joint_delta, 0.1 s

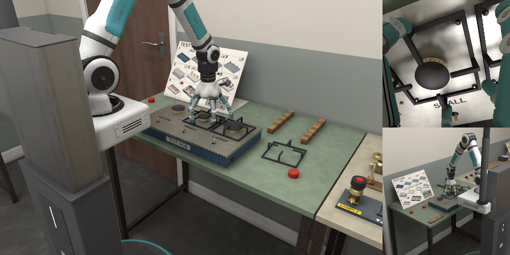R joints 12 26 122 0 32 151, 487 -90 87, 0 0 -100, -95 -30 1, 124, tips 0 -75 147, 89 -29 145, 36 50 147, -42 60 146, -91 -29 144. Torso joints 695. Base. Camera -418 -760 632, 68 57 -47, 63 -77 -3

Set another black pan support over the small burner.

R500499500500500500505t500496500i500500500m502503500r498503500l500500500 B500500500
